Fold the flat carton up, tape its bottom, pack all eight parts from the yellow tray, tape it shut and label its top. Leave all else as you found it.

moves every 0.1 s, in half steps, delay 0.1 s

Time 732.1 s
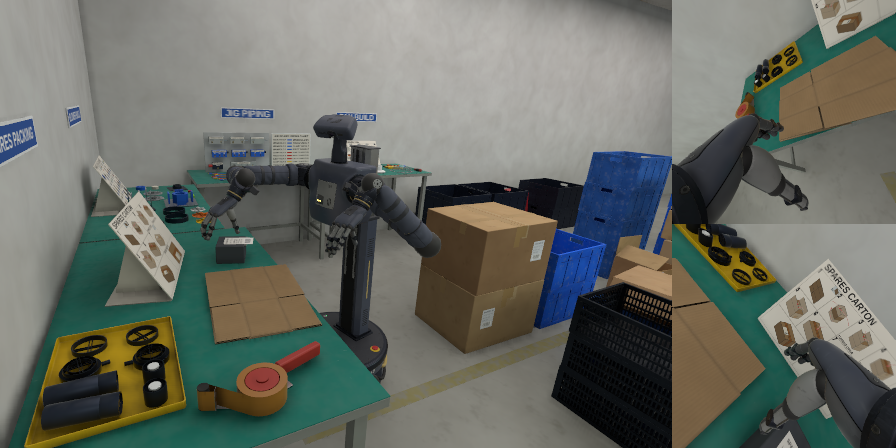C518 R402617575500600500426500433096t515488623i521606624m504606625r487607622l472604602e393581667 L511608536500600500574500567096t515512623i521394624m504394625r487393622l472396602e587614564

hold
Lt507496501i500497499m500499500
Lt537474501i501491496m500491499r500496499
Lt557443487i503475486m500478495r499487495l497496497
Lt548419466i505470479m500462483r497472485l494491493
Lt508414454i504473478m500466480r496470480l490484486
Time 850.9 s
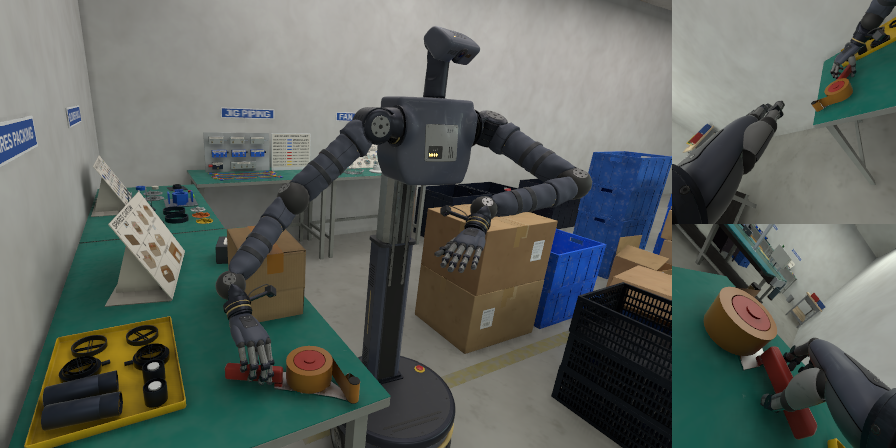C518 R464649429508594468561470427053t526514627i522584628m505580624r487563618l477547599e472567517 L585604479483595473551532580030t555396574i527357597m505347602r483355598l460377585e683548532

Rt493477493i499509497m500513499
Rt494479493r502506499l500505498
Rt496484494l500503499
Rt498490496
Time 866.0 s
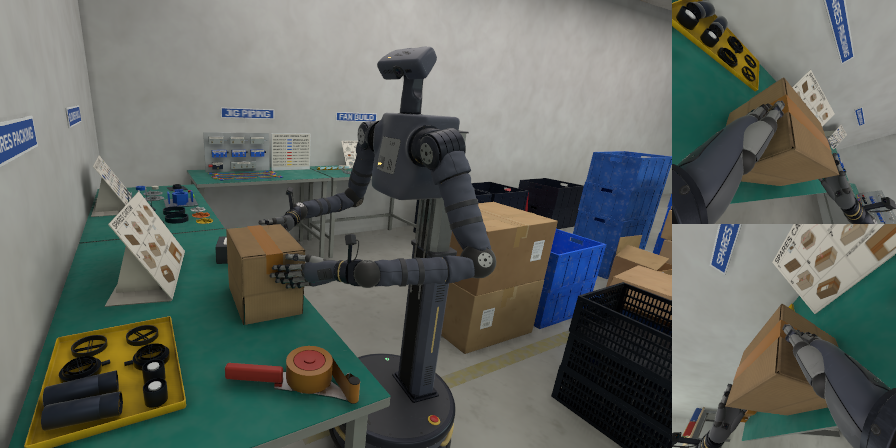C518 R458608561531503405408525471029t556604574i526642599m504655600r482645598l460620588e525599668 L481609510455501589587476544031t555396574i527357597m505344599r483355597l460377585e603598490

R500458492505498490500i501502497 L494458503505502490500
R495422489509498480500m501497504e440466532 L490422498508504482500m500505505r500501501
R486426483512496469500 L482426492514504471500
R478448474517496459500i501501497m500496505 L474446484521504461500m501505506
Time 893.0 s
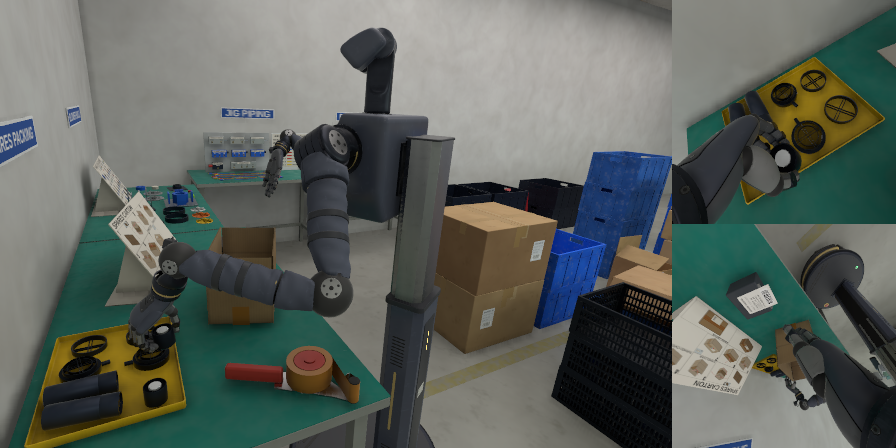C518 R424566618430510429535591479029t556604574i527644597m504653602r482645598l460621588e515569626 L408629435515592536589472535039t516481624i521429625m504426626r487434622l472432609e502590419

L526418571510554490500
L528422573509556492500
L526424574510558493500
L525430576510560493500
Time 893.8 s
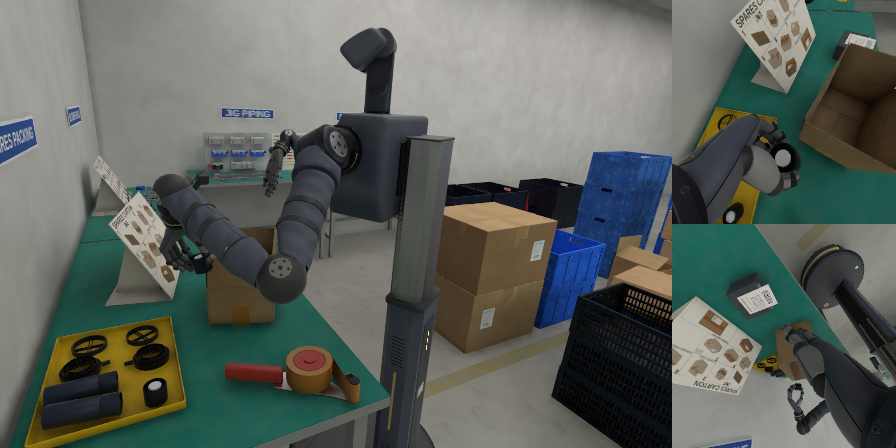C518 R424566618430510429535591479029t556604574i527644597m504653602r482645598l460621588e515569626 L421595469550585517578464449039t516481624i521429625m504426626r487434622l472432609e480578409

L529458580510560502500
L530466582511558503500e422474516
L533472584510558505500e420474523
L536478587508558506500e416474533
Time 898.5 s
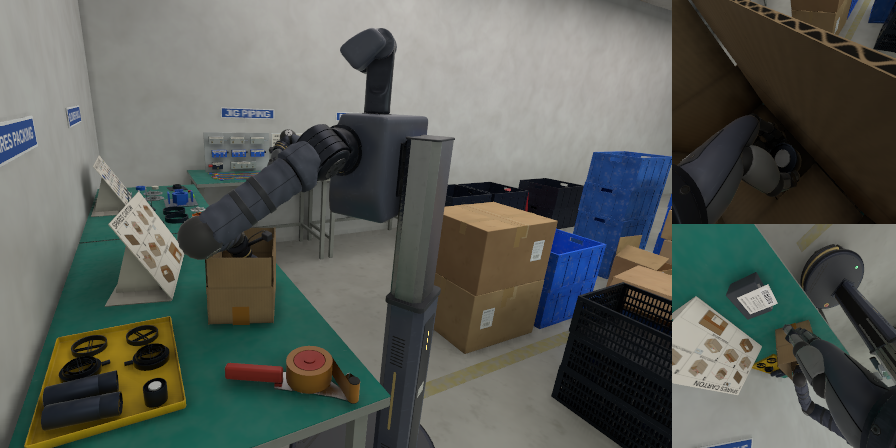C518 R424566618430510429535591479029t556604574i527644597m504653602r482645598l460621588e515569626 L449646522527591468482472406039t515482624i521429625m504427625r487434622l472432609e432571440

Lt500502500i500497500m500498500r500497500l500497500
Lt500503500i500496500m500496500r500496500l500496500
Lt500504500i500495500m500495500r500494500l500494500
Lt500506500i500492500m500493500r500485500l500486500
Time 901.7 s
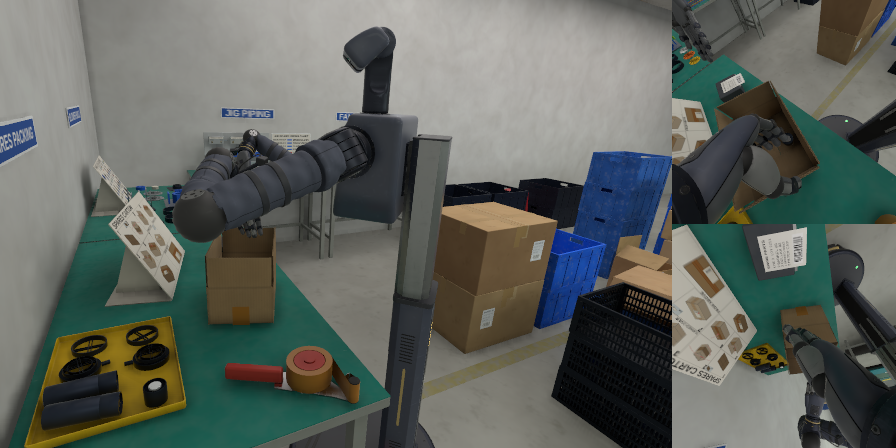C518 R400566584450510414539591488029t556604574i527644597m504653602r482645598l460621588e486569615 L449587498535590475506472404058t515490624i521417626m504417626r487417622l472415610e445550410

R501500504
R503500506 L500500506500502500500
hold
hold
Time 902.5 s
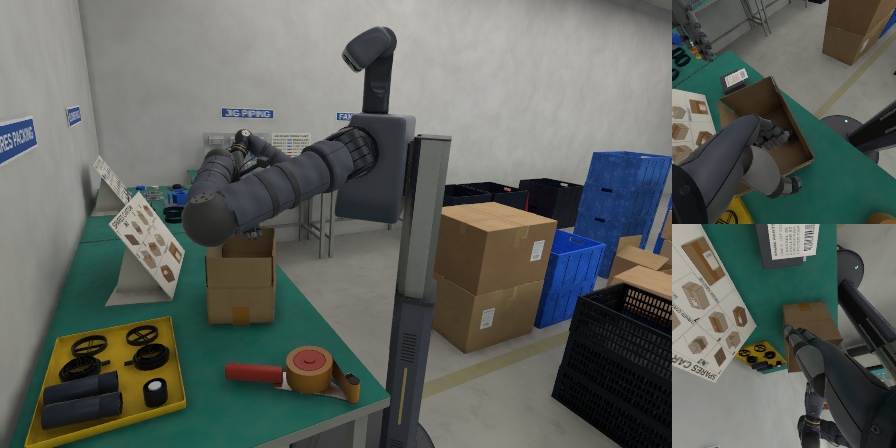C518 R397566579454510412539591490029t556604574i527644597m504653602r482645598l460621588e482569613 L449587495536591477510472405058t515490624i521417626m504417626r487417622l472415610e449550406

hold
R500500500
L492496488489500497500t500502500i500498500m500498500r500497500l500497500
L477490464463498493500
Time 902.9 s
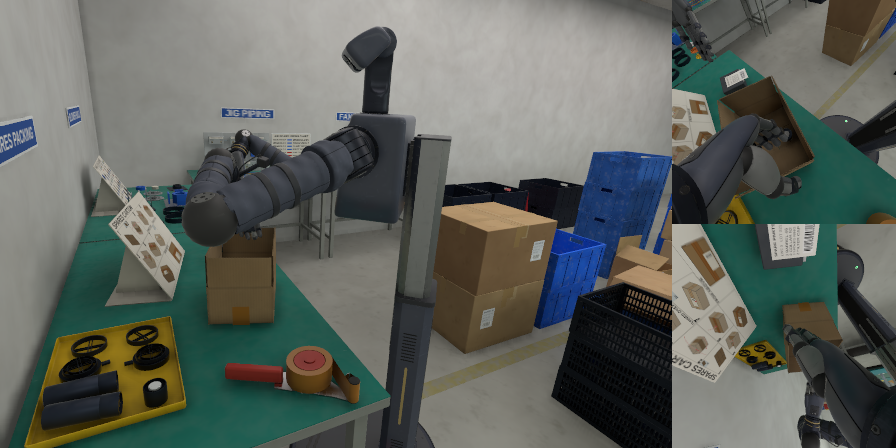C518 R397566579454510412539591490029t556604574i527644597m504653602r482645598l460621588e482569614 L449587495536591477510472405058t515490624i521417626m504417626r487417622l472415610e449550406

L462488445445498491500
L454494434441496493500
L451508422444494496500e480472516
L450522412448492500500e487452501
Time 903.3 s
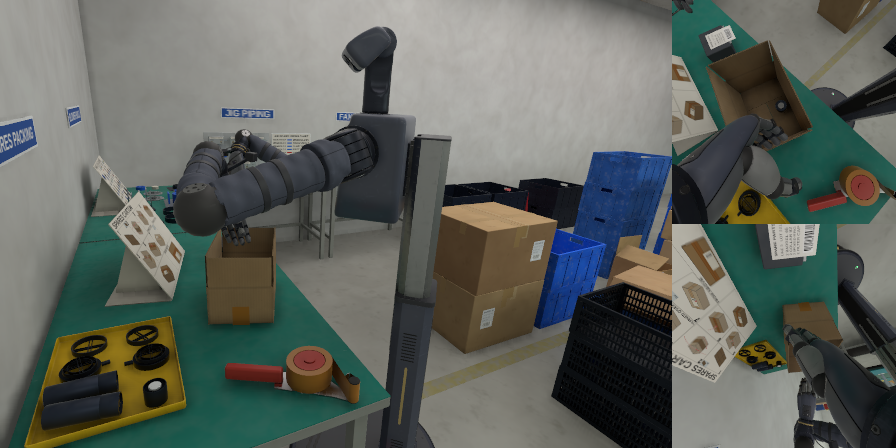C518 R397566579454510412539591490029t556604574i527644597m504653602r482645598l460621588e482569613 L443585485540578452509445417061t515492624i521415626m504415626r487414622l472412610e443547413

L449536408457490504500e498444486
L450548407470488509500e513468474
L455556408483488511500
L457562411495486513500
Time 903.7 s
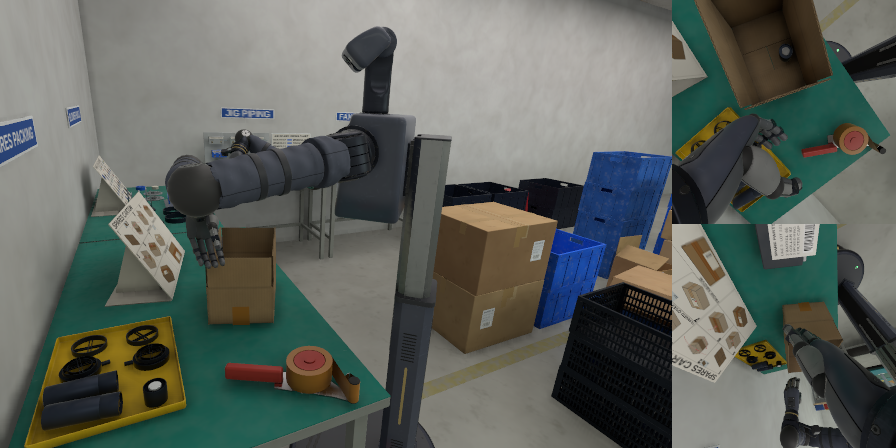C518 R397566579454510412539591490029t556604574i527644597m504653602r482645598l460621588e482569613 L431592462545556431516418445061t515492624i521415626m504415626r487414622l472412610e443538410

L461566413507482516500
L466568411516482517500
L467568410525480518500
L469568411535476517500
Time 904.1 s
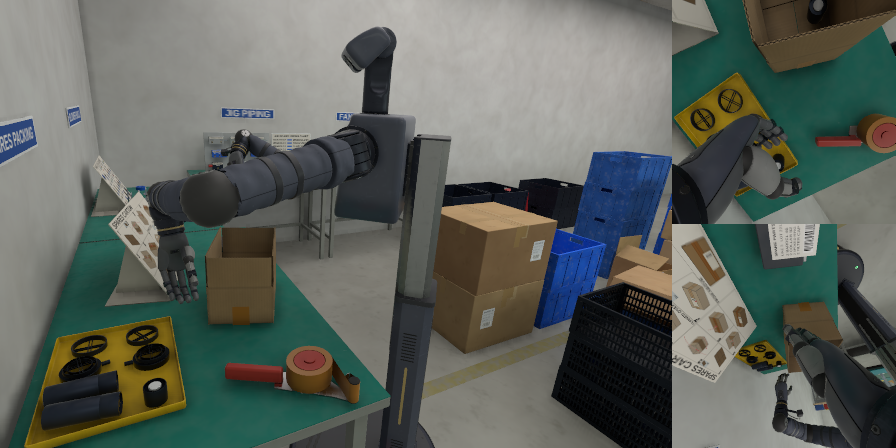C518 R397566579454510412539591490029t556604574i527644597m504653602r482645598l460621588e482569613 L422607443548563439531422445061t515492624i521415626m504415626r487414622l472412610e453539399

L471566411543476517500
L474562412550476518500
L478558413555474517500
L481552419556474516500
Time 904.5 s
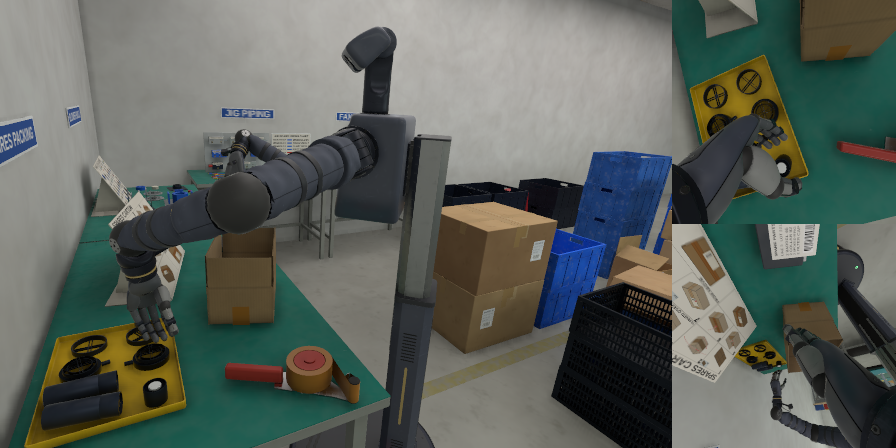C518 R397566579454510412539591490029t556604574i527644597m504653602r482645598l460621588e482569613 L416623424548583471551447432062t515492624i521415626m504415626r487414622l472412610e468537388

L483540436543480514500
L490520469521490508500
L496504496
hold
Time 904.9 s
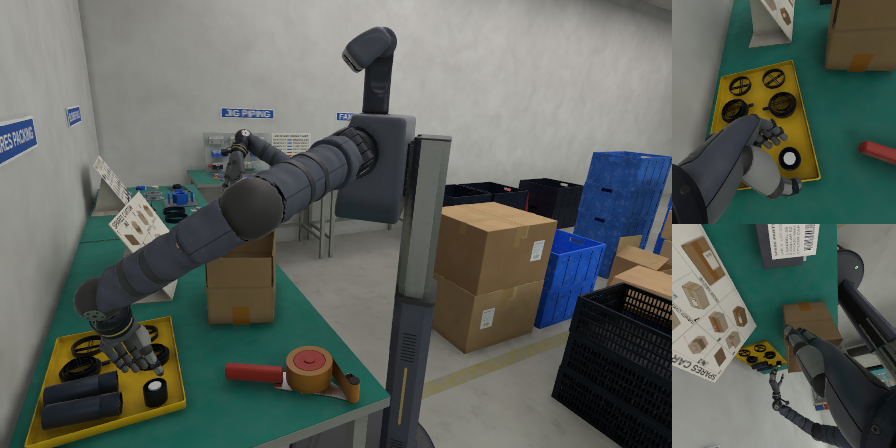C518 R397566579454510412539591490029t556604574i527644597m504653602r482645598l460621588e482569613 L413631412542591504564473428062t515492624i521415626m504415626r487414622l472412610e471538387

hold
hold
L501524501
L500550503
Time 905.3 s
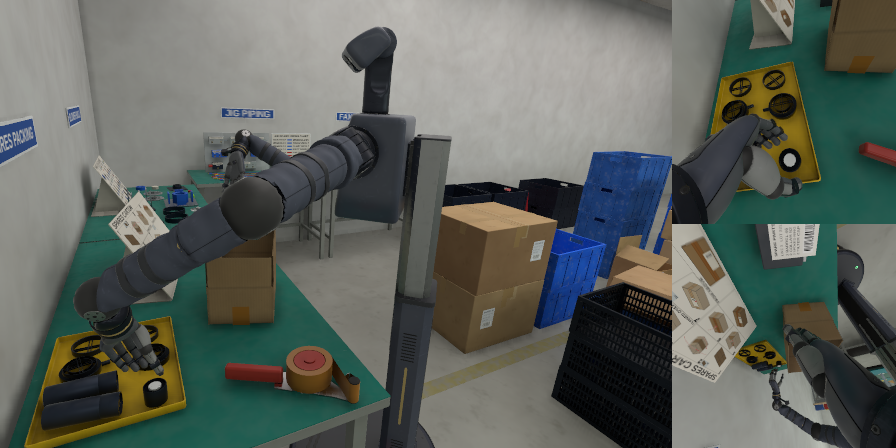C518 R397566579454510412539591490029t556604574i527644597m504653602r482645598l460621588e482569613 L413631412542591504564473428062t515492624i521415626m504415626r487414622l472412610e471539387

L500556503
L500548500
L501542501
L501538501
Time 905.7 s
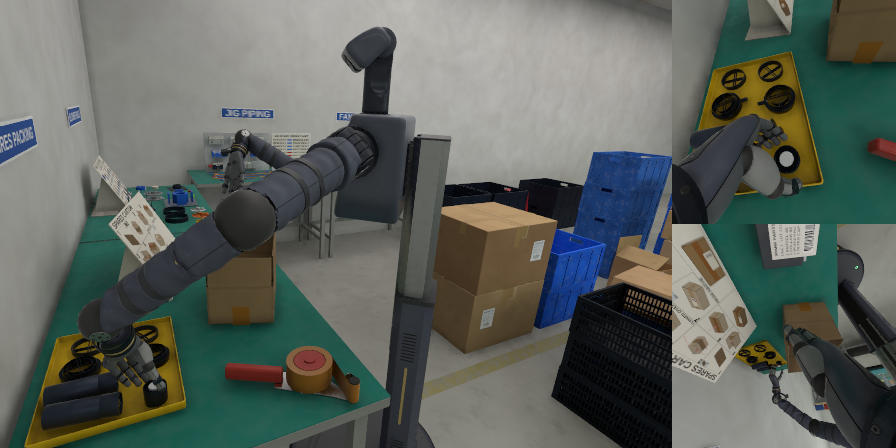C518 R397566579454510412539591490029t556604574i527644597m504653602r482645598l460621588e482569613 L413642413543590504564473428062t515492624i521415626m504415626r487414622l472412610e468545390

L500522500
L500506500
hold
L501502499500500500500
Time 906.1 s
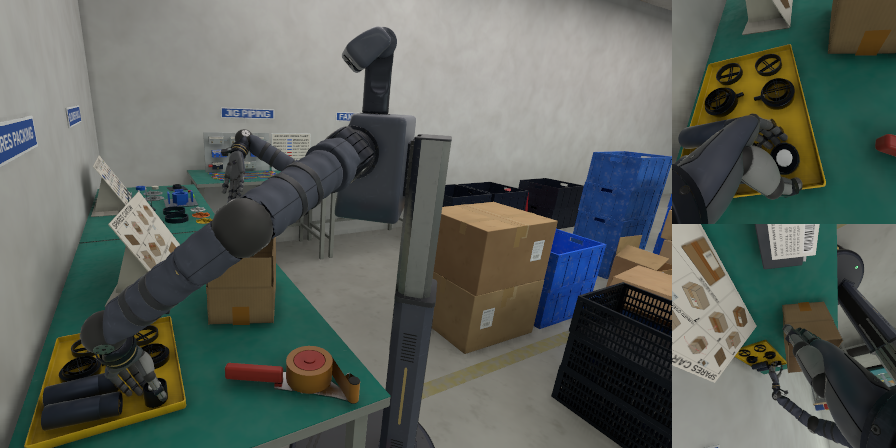C518 R398566579454510412539591490029t556604574i527644597m504653602r482645598l460621588e482569613 L413647413542591504564474428062t515492624i521415626m504415626r488415622l472412610e467548392

hold
Lt500496500i500503500m500504500r499504500l500503500
Lt500495500i500504500m500505500r499505500
Lt500495500i500504500m500505500r500505500l500503499
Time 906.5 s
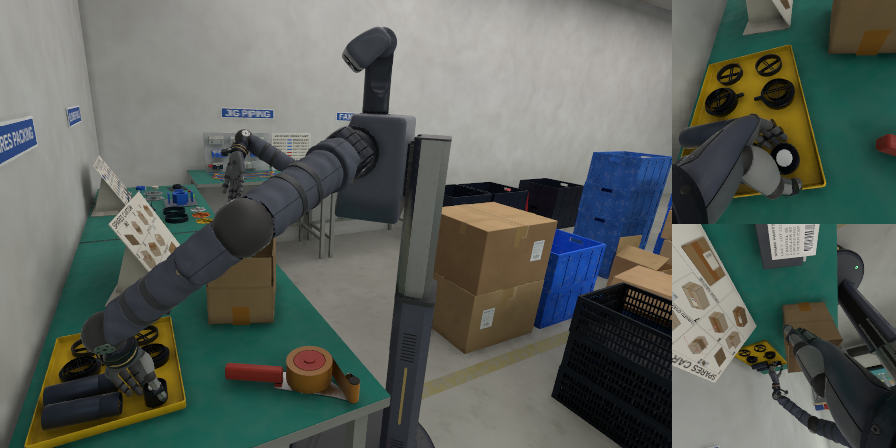C518 R398566579454510412539591490029t556604574i527644597m504653602r482645598l460621588e482569613 L413647413542591504564474428060t515491624i521416626m504416626r488416622l472413610e467548391

Lt500496500i500504500m500506500r500505500l500503499
Lt500496500i500505500m500506500r500505500l500504500
Lt500496500i500505500m500506500r500505500l500506500
Lt500496500i500506500m500506500r500505500l500506500
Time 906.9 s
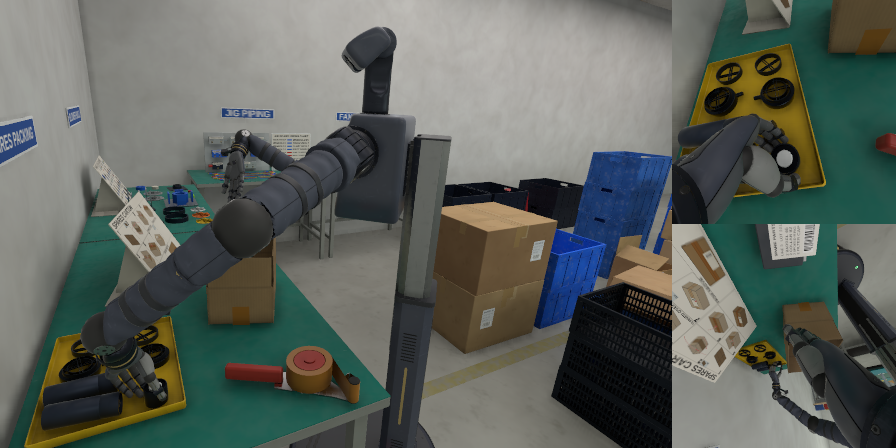C518 R397566579454510412539591490029t556604574i527644597m504653602r482645598l460621588e482569613 L413648413542591504564474428048t515485625i521422626m504424626r487423622l472418609e467548391

Lt500501500i500506500m500501500r500505500l500505500
Li500506500m500500499r500505500l500506500
Li500506500r500505500l500506500
Lt500494499i500503499m500503499r500504500l500506500
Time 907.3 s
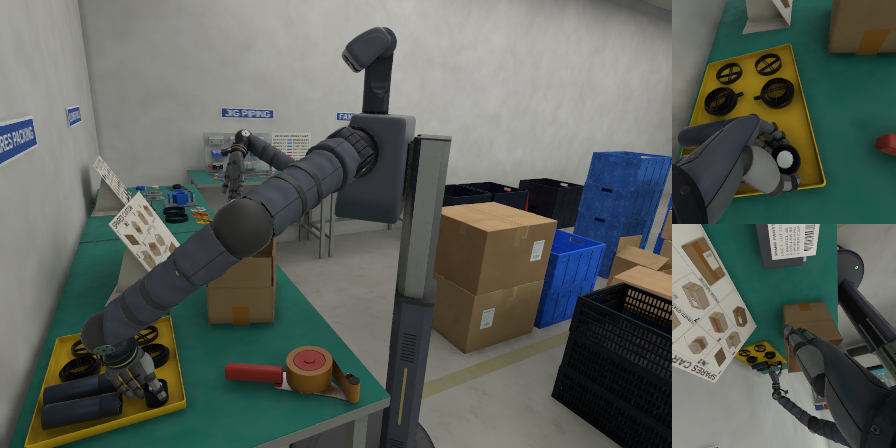C518 R397566579454510412539591490029t556604574i527644597m504653602r482645598l460621588e482569613 L413647413542591504564474428045t515486625i521428626m504425626r487429622l472425609e467548391

Lt501485498i500505498m501505499r500503500
Lt502477496i500509497m501507498
Lt501477495i499511497
L500494500t501478496i499513497m500508498r500501500l500502500
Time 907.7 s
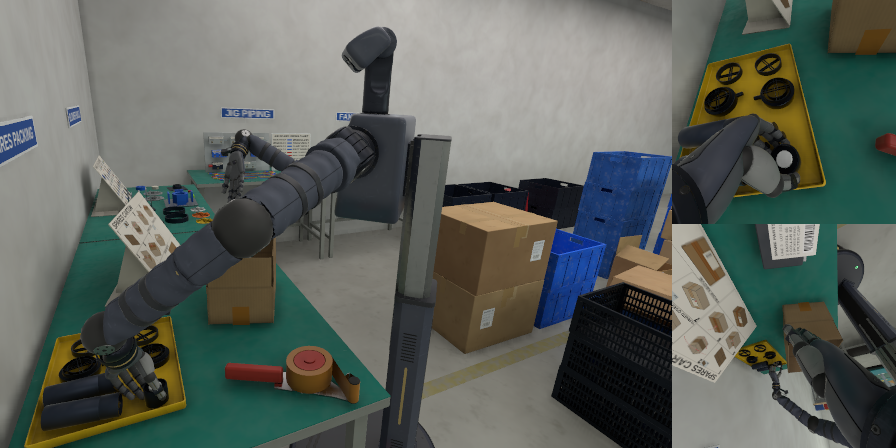C518 R397566579454510412539591490029t556604574i527644597m504653602r482645598l460621588e482569613 L413647413542591504564474428040t516483624i521429625m504426625r487434622l472431609e467548391

L500468503t500486498i499510498m500507499
L498440513
L496428540499504496500
L495428568497506494500t500484497
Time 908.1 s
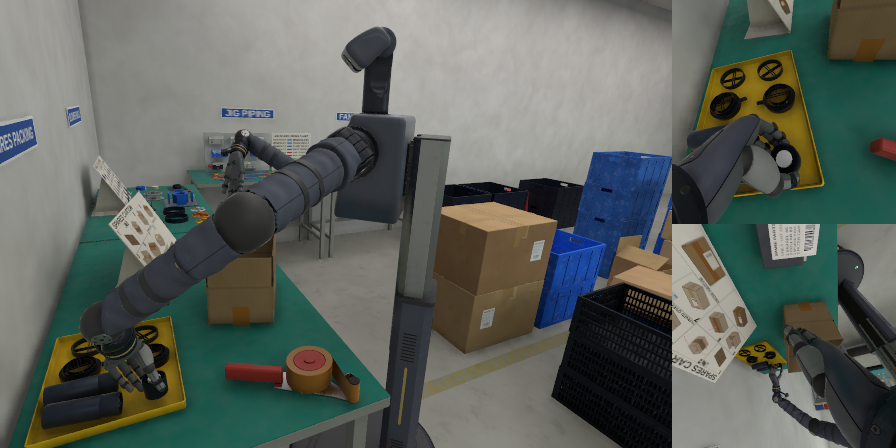C518 R397566579454510412539591490029t556604574i527644597m504653602r482645598l460621588e482569613 L412641414542591504564474428040t516483624i521429625m504427626r487435622l472433609e469544389

L493428583496508493500t501482497i500511498m500507498
L495428588497510491500t501480496i500512497m500508497
L499428589497510491500t501479496i500513497
L505430589497508491500
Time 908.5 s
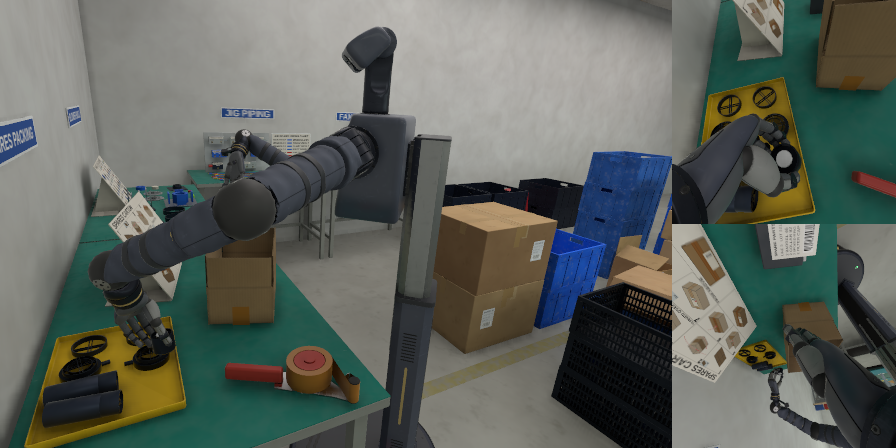C518 R397566579454510412539591490029t556604574i527644597m504653602r482645598l460621588e482569613 L411624431547588499558469425040t516483624i521430626m504427626r487435622l472433609e468539389

L509430588497508491500i499512497e474490513
L513428587497510491500
L519428587499510493500
L524432587499508493500
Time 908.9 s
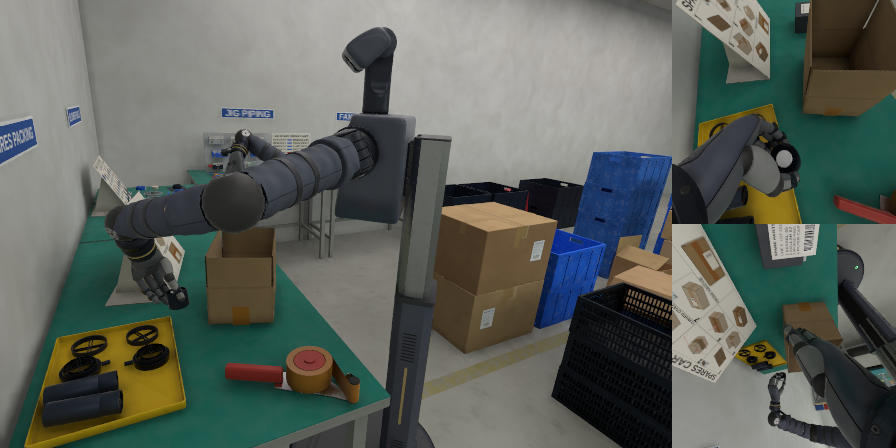C518 R397566579454510412539591490029t556604574i527644597m504653602r482645598l460621588e482569613 L413610448551586494552464422040t516483624i521430625m503427625r487435622l472433609e463537391

L529436589499508493500
L534440589500506494500
L538444590502506496500
L543450592
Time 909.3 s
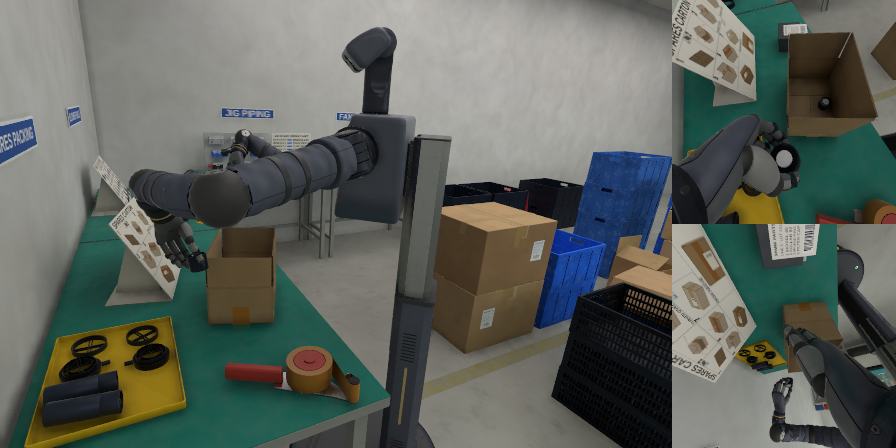C518 R397566579454510412539591490029t556604574i527644597m504653602r482645598l460621588e482569613 L419595467555583490545461420040t516483624i521430625m503427625r487435622l472433609e456537396

L545460595500502497500e461494534
L547468596501502499500
L547476599503500500500t500482497i499511498
L547486602504498502500t500485498i500509498m501507499
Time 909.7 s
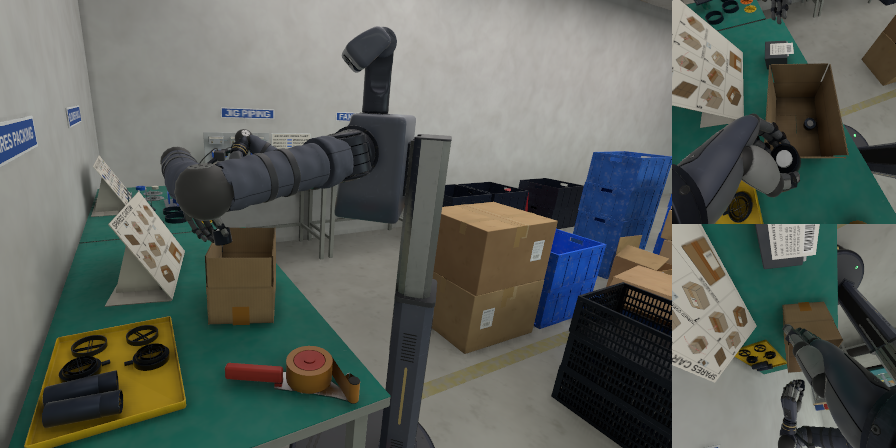C518 R397566579454510412539591490029t556604574i527644597m504653602r482645598l460621588e482569613 L430584491556582488542460418040t516483624i521430625m503427625r487435622l472433609e447537404

L545494603504498504500
L542502603504496504500
L539510603505494506500t500484497i499509498m500507498e458510575
L537516603504494507500
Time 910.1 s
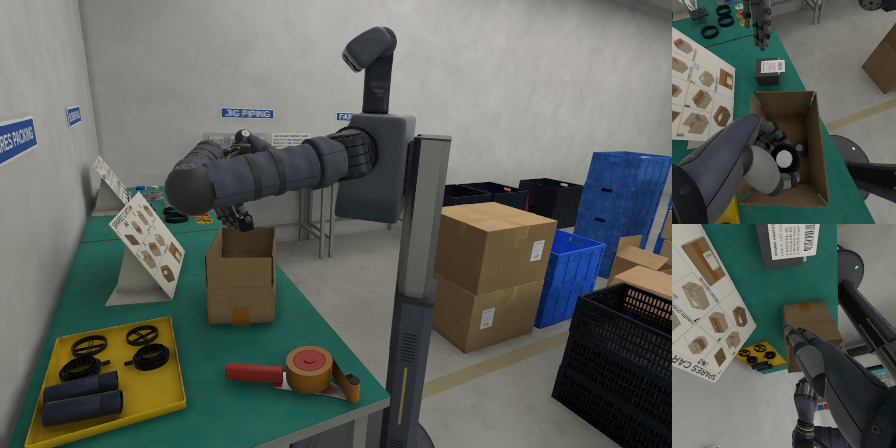C518 R397566579454510412539591490029t556604574i527644597m504653602r482645598l460621588e482569613 L439583514554584491544463418040t516483624i522430626m504427626r487435622l472433609e437540418

L532520604504492507500t500481497i499510498
L528520597507492507500t501479496i499511497m501508497
L520514559t501478496i499512497
L507504519501498501500m501509497
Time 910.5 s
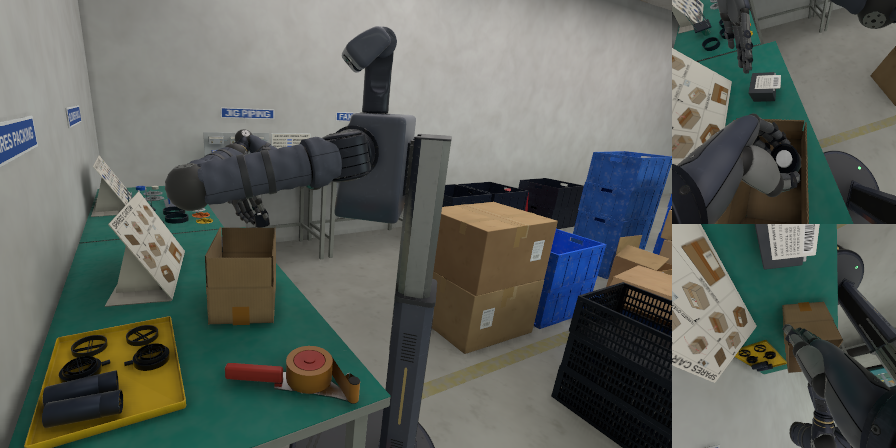C518 R397566579454510412539591490029t556604574i527644597m504653602r482645598l460621588e482569613 L447587537549587497550468419040t515483624i521430626m504427626r487435622l472433609e429543438

Lt500482497i500511498m500508498
Lt500486498i500509498m500507498
hold
hold
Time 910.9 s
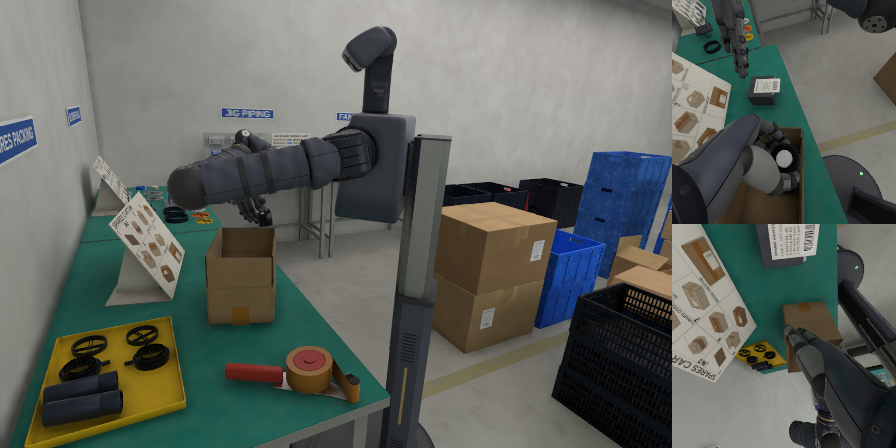C518 R397566579454510412539591490029t556604574i527644597m504653602r482645598l460621588e482569613 L447588539549587497551469420040t515483624i521430626m504427625r487435622l472433609e429544440

L499554499t500485497
L500606497e513546496
L502624496t500482497i499510498
L499620499t501480496i499511497m501508497
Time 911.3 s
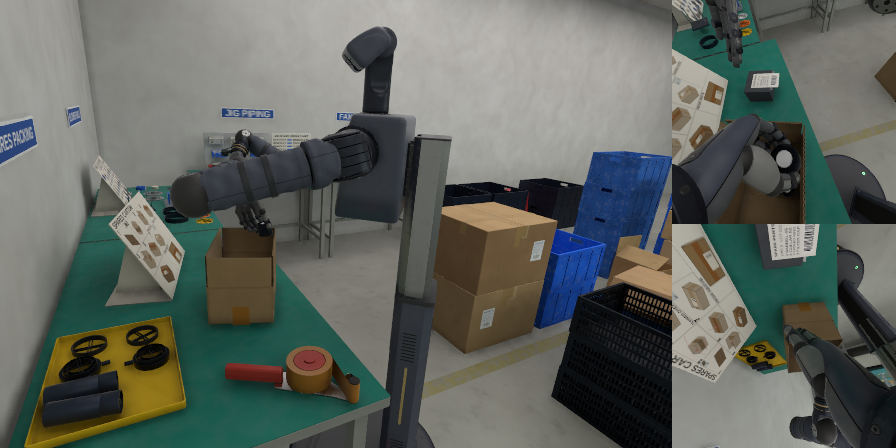C518 R398566579454510412539591490029t556604574i527644597m504653602r482645598l460621588e482569613 L447599539549587497551469420040t515483624i521430626m504427625r487435622l472433609e430549439

L500620500t501478496i499512497
L500618500
L501614499e519548512
L501604499m500509498
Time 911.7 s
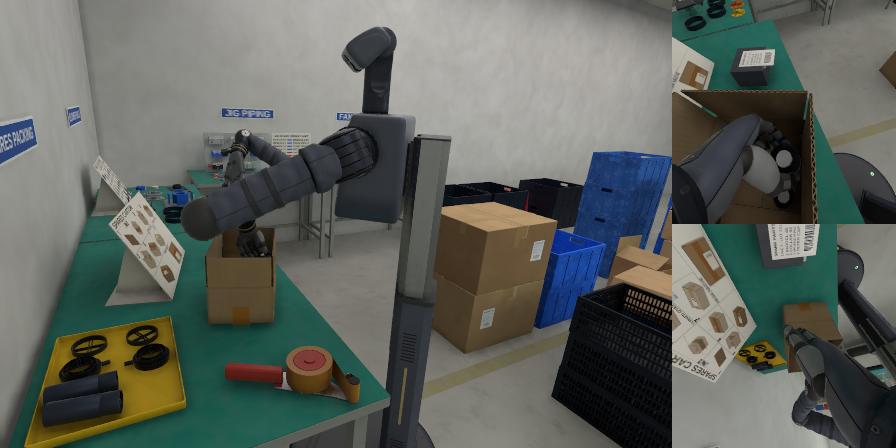C518 R397566579454510412539591490029t556604574i527644597m504653602r482645598l460621588e482569613 L447626539549587497551469420039t515483624i521430626m504427625r487435622l472433609e435562441

L500580500
L500554500
L500526500
L501508499t501482497i500510498m501508498
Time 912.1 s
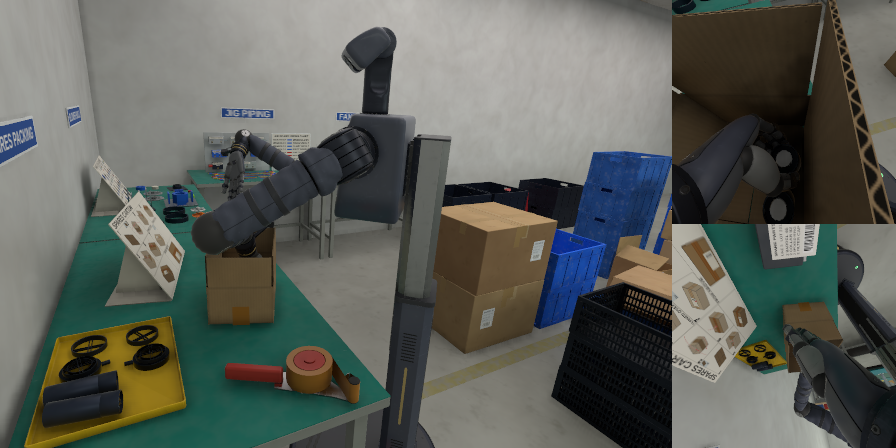C518 R397566579454510412539591490029t556604574i527644597m504653602r482645598l460621588e482569613 L447644539549587497551469420039t515483624i521430626m503427625r487435622l472433609e438570444

Lt500485498i500509498m501507498
hold
hold
hold
